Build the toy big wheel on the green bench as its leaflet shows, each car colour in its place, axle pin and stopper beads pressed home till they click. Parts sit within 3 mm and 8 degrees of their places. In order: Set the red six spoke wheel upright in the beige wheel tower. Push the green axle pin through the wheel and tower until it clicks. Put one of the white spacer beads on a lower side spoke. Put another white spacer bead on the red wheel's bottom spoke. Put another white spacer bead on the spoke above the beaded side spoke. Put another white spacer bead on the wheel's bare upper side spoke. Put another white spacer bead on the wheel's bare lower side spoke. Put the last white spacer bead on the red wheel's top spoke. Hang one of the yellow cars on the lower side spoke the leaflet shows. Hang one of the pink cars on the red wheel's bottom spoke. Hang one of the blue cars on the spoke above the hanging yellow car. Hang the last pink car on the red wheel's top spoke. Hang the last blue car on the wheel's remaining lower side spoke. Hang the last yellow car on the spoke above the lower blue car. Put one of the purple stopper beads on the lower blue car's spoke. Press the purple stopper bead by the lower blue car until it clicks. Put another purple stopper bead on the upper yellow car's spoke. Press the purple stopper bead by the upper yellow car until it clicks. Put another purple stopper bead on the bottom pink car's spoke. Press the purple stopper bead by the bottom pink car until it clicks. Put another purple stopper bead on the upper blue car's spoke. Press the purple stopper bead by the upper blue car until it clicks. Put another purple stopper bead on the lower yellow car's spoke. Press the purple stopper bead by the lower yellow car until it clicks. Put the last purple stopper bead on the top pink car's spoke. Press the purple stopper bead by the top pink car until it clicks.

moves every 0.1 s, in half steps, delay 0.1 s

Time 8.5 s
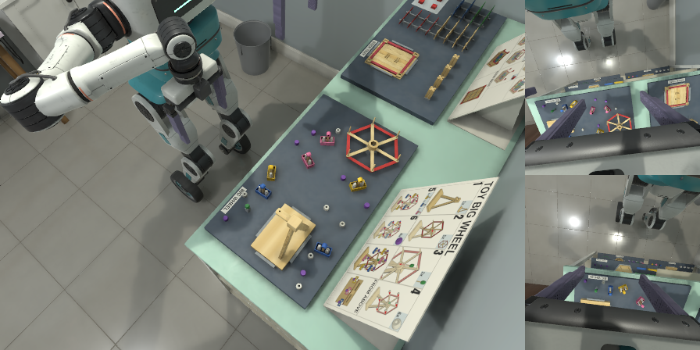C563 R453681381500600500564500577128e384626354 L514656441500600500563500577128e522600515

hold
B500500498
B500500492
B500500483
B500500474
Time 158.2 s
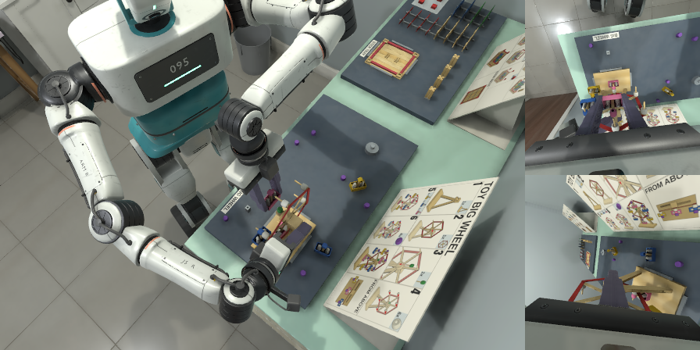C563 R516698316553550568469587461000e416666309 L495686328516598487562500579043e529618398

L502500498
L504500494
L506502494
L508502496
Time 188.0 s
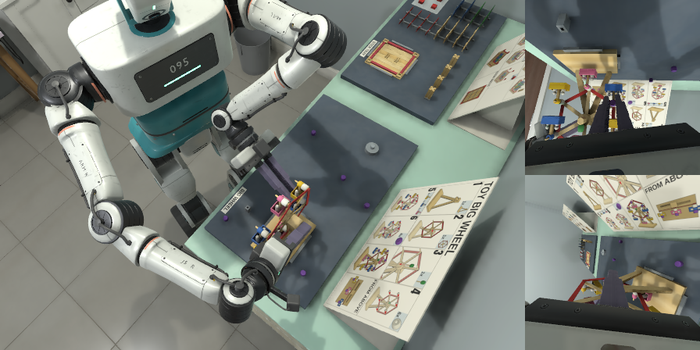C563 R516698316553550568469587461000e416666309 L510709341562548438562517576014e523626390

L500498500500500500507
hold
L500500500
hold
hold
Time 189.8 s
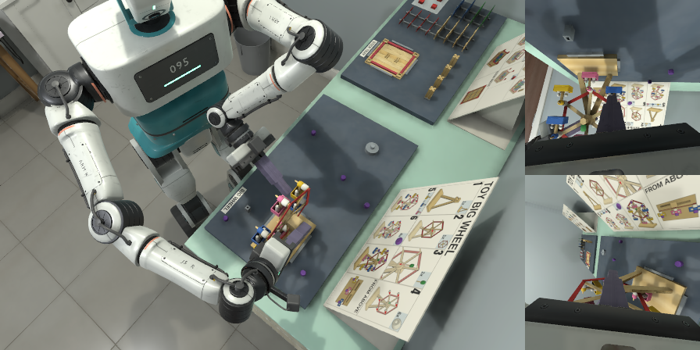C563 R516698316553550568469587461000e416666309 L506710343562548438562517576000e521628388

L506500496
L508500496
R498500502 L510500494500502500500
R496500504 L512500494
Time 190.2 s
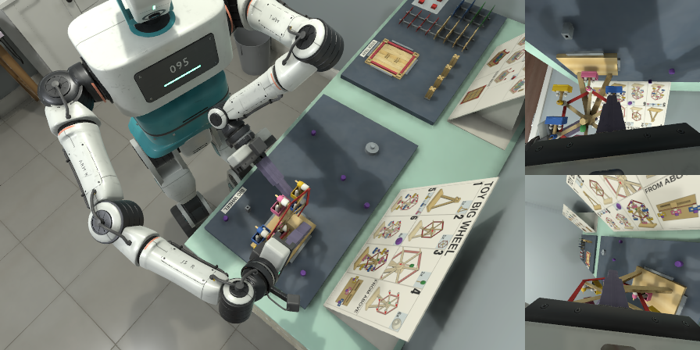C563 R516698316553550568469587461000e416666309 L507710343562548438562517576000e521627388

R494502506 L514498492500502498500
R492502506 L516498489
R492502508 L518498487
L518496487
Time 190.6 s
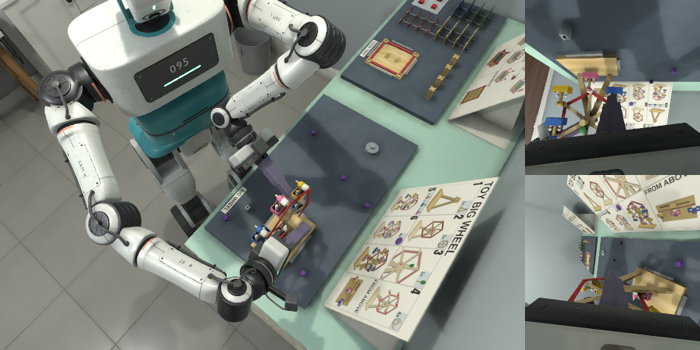C563 R516698316555550567469587461000e415666309 L508710342560549437564517575000e522626389

hold
hold
L516494487
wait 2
R494502506 L512494492
R496502506 L506494496
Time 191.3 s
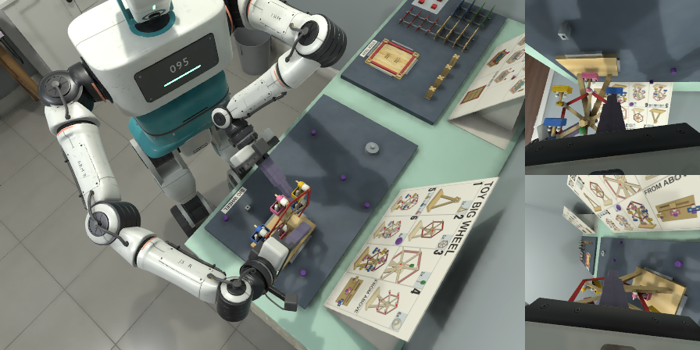C563 R516698316555550567469587461000e414666309 L508710342560549437564517575000e523626390

R498502504 L502496498496496498500
R500502502 L498498500498496500500
L494498502
R502500500 L492500504500498500500
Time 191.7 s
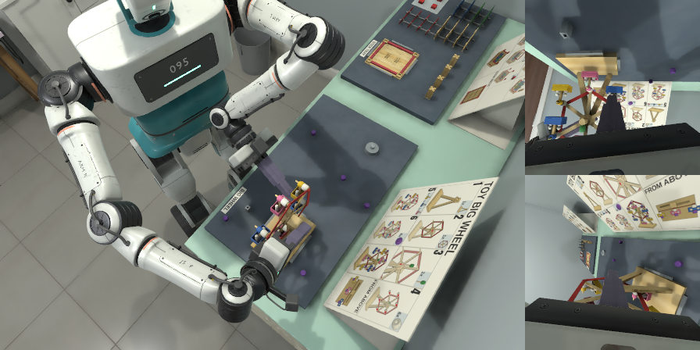C563 R516698316554550568469587461000e415666309 L508710342561548438563517576000e522627389

L494500504
hold
hold
hold
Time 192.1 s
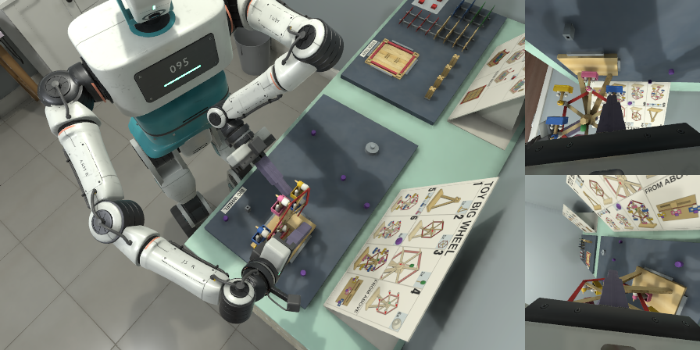C563 R516698316553550568469587461000e416666309 L507710343562548438562517576000e521627388

hold
hold
L505506522508500500532
L511514544518502501500
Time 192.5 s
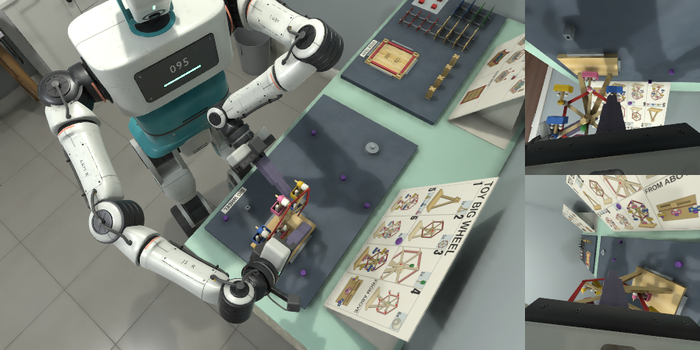C563 R516698316553550568469587461000e416666309 L507710343562548438562517576000e521627388

L536522555534504505500
L560528560548506506500
L562528560554508510500
L552526556556510512500e563470592
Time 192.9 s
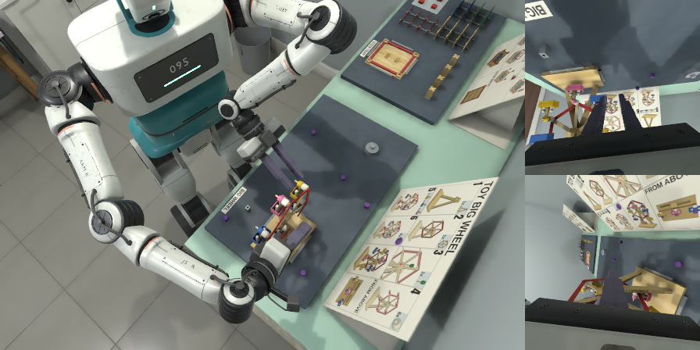C563 R516698316553550568469587461000e416666309 L514714354559564450564500576032e530621398

L544522553554512514500e567506594
L540522553553514516500e561522588
L536522555551518518500e549528578
L530518557551520520500e534520563
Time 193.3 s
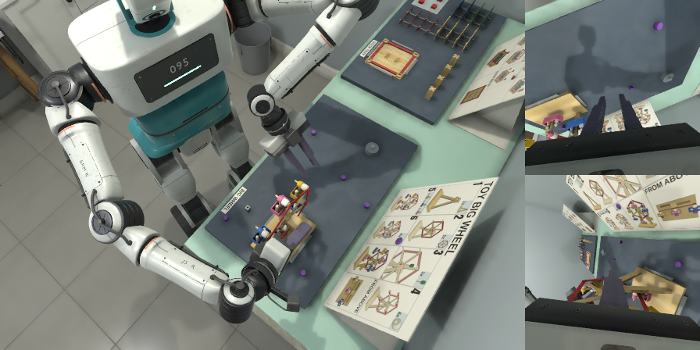C563 R516698316553550568469587461000e416666309 L525719367547585477572478565032e544620418

L526516561549518522500e522514547
L522514563547520524500e521528543
L516510568547520528500e519530537
L510506572545520531500
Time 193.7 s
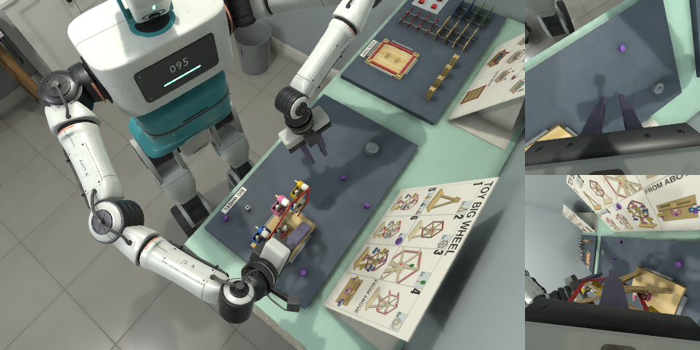C563 R516698316553550568469587461000e416666309 L530723380529596505585472544032e550625431

L503500578543522531500
L499494584541520533500
L493492586537518535500e513530538
L491498584531516533500e513540540
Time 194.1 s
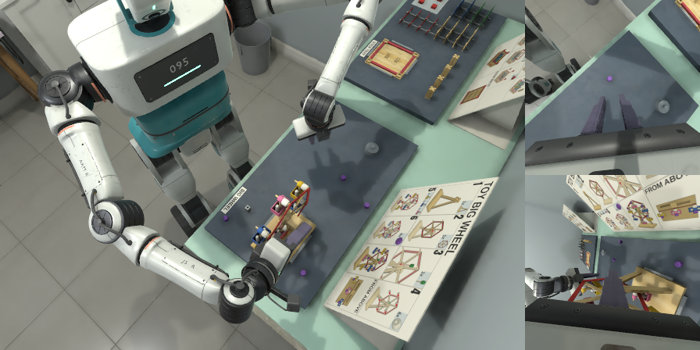C563 R516698316553550568469587461000e416666309 L531723397508594533596484522032e553629438

L494512562523510523500e507526518
L495520532512506512500e502518498
L496514512506504504500e502510498
Le500502496
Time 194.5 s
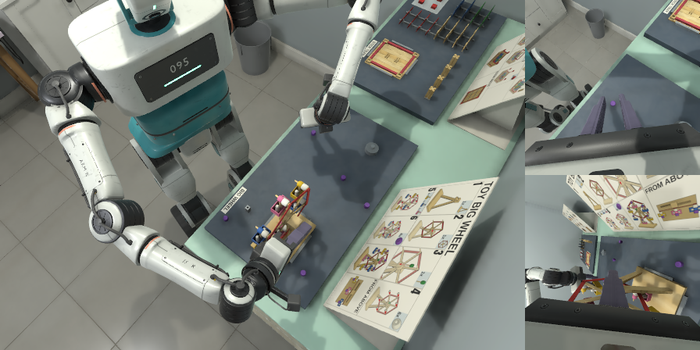C563 R516698316553550568469587461000e416666309 L529725411494587549599499512032e555635443

hold
hold
hold
L500518502
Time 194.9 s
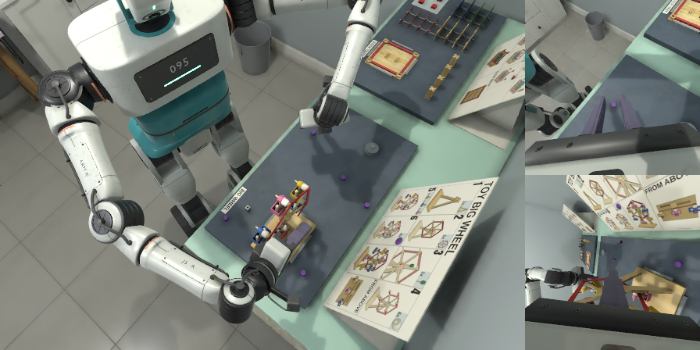C563 R516698316553550568469587461000e416666309 L529726411495587550599500512032e555636442

L500536502
L500542502e502528492
L500540500e502534496
L500528500e502526500
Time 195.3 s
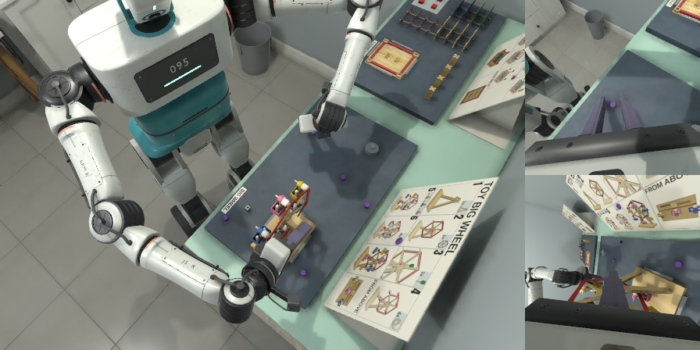C563 R516698316553550568469587461000e416666309 L529733411495587550599500512032e555639441

L500516500
L500508498
hold
L500500500
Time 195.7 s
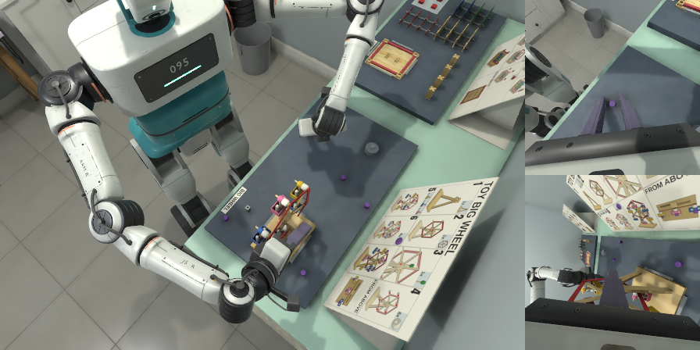C563 R516698316553550568469587461000e416666309 L529736411495587550599499512032e555643441

L500500500500500502468
hold
hold
hold
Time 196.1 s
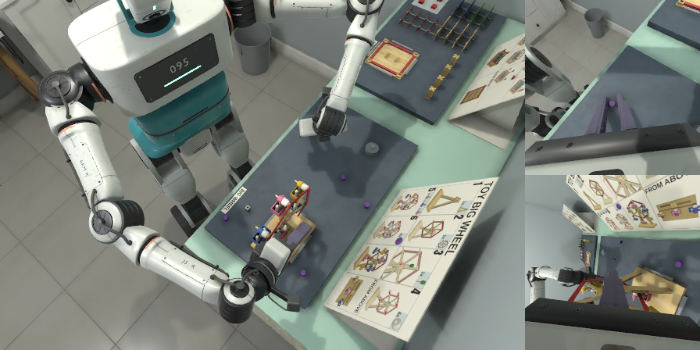C563 R516698316553550568469587461000e416666309 L529736411494587550599500512014e555643441

hold
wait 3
L500482498500500498500
L496462490496498494500
L481448461487494480500
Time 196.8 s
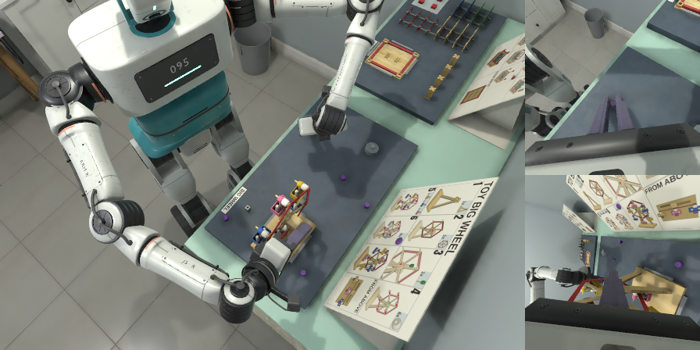C563 R516698316553550568469587461000e416666309 L529734411495587549599499512015e555642441

L468442429477490467500
L465446419471488461500
L467456423467488461500e480454443
L472462429465488463500
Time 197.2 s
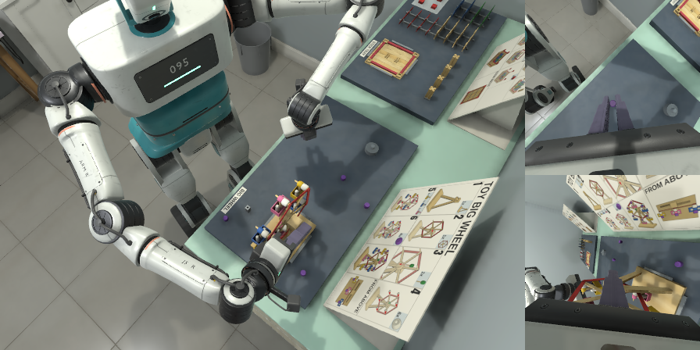C563 R516698316553550568469587461000e416666309 L523722396515593533595477521015e553635434

L474464433463486463500
L476464435459486465500
L476464437457486467500
L476462437457488469500
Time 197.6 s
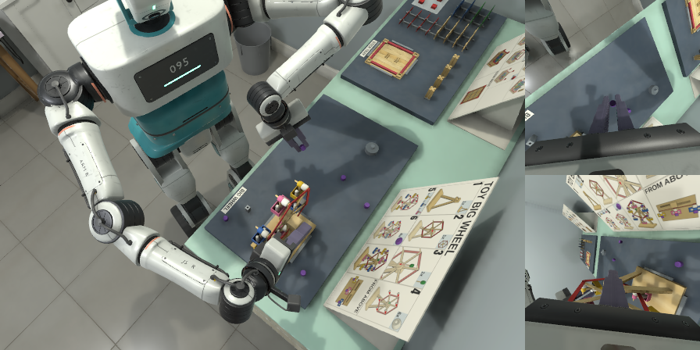C563 R516698316553550568469587461000e416666309 L517714381540591508583461540015e547626421

L476460437455488471500
L474460437453490474500
L474456437451492474500
L470452433449492476500e422460437
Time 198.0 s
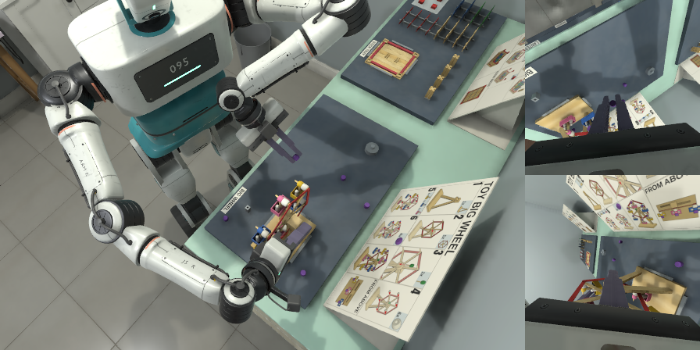C563 R516698316553550568469587461000e416666309 L512705367559578482570461560015e537620406

L468446429449494480500e400434445
L474440425453496482500e405438461
L482442425457498485500e431464474
L498460442472500491500
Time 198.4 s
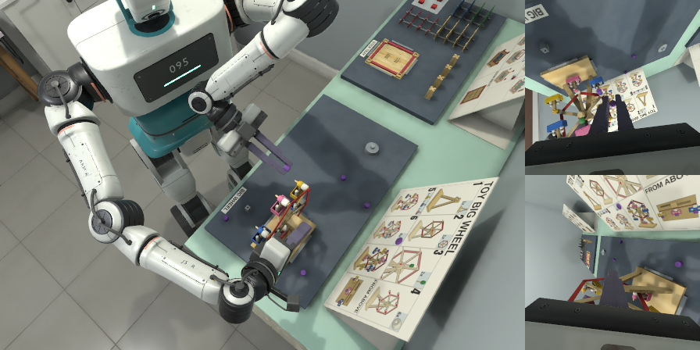C563 R516698316553550568469587461000e416666309 L505692351572556459562476575015e517609394

L513480464484500495500
L511492482
hold
hold
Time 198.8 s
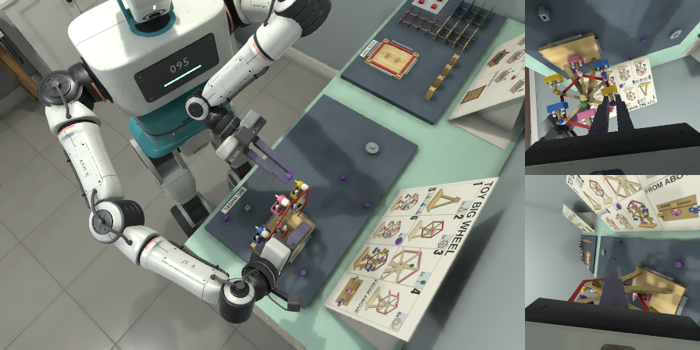C563 R516698316553550568469587461000e416666309 L507688344574549454561482578015e513608392

hold
hold
L506500498500502502500
L510500494500504502500
L508500494
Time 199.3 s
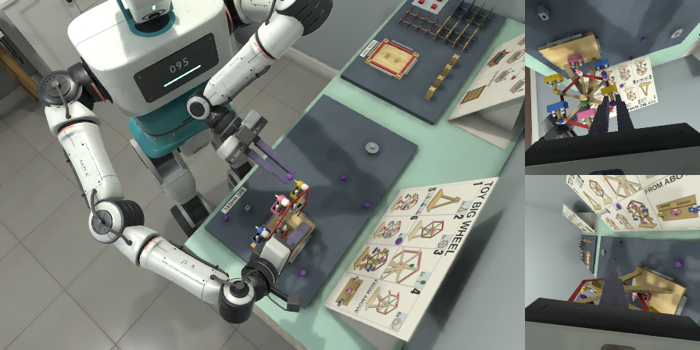C563 R516698316553550568469587461000e416666309 L508688343573550453562483577015e514607393

L506500494
L506500494
L506500494
L506500496
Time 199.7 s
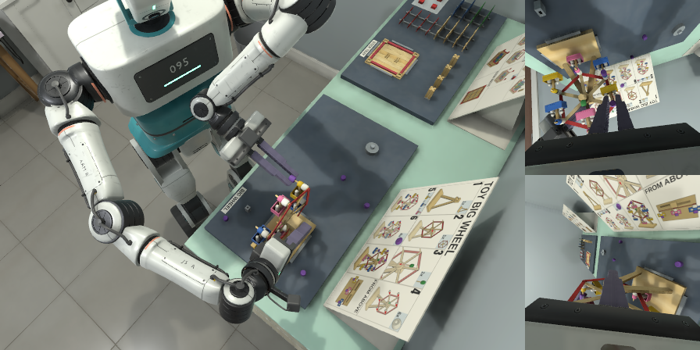C563 R516698316553550568469587461000e416666309 L509688342572550452562483576015e515607394

R498500502 L508500496
R496500502 L508500496
R496500502 L506500496502502500500
hold
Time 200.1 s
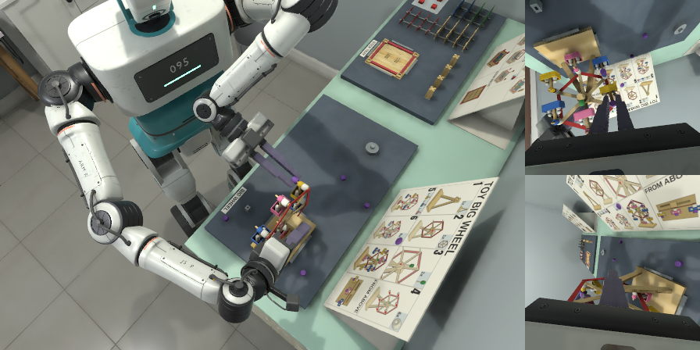C563 R516698316554550568469587461000e416666309 L510688341572550452562483576015e516607395

L502500498
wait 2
R500500502 L500500500498498500500
R502500502 L496500502
hold
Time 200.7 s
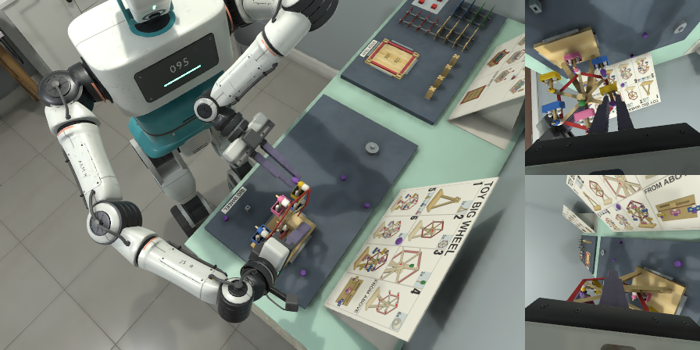C563 R516698316554550568469587461000e415666309 L511688341572550452563482576015e516607395

hold
hold
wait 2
L500500500500500500510
L500500500500500500506
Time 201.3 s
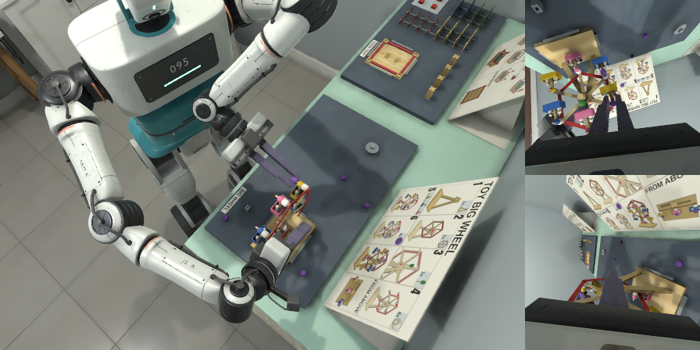C563 R516698316553550568469587461000e416666309 L510688341572550452562483576015e516607395

hold
hold
L496500504
L488500508
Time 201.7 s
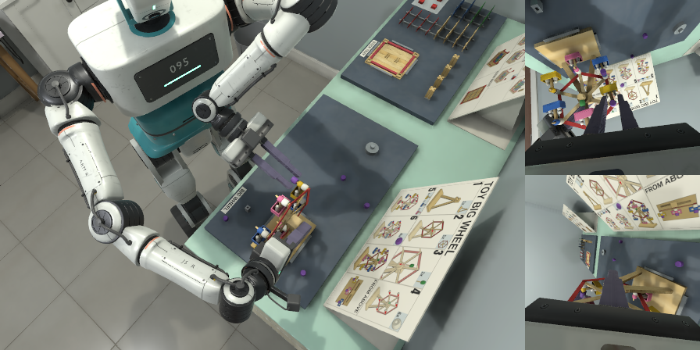C563 R516698316553550568469587461000e416666309 L510688341572550452562483576025e516607395

L484500513
L486502512
L490502508
hold
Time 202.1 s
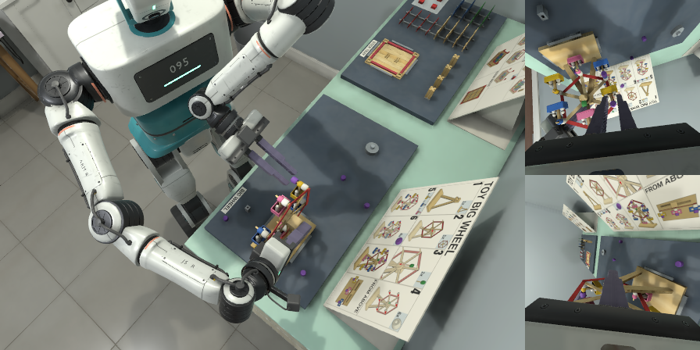C563 R516698316553550568469587461000e416666309 L507688343572550452562483576021e514607393

hold
L500500500500500500479
hold
hold
hold
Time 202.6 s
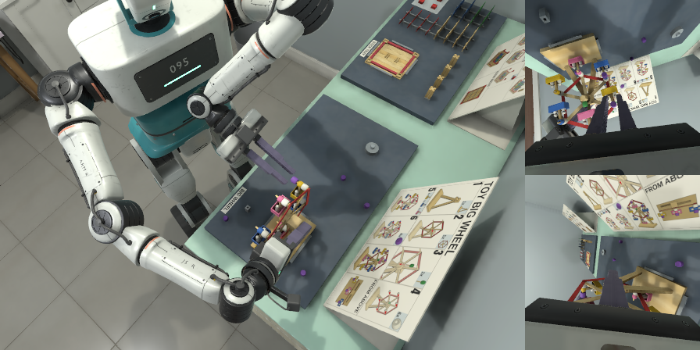C563 R516698316553550568469587461000e416666309 L507688344572550452562483576010e514607393

hold
L504500498
L506500496
R498500502 L508498494
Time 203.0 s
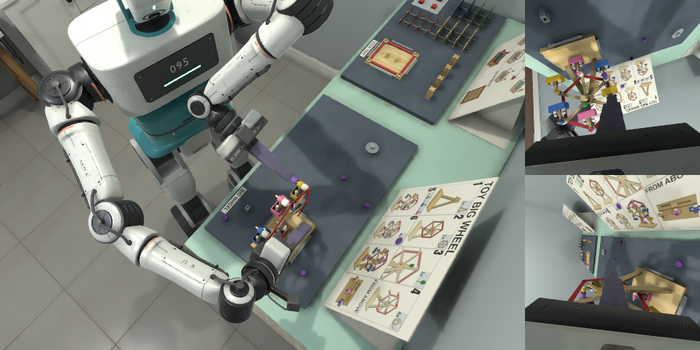C563 R516698316553550568469587461000e416666309 L507688344572550452562483576000e514607393

R494500504 L510498494502502502500
R492500506 L510498492
R488500508 L514498490500502500500
R486500510 L514498490
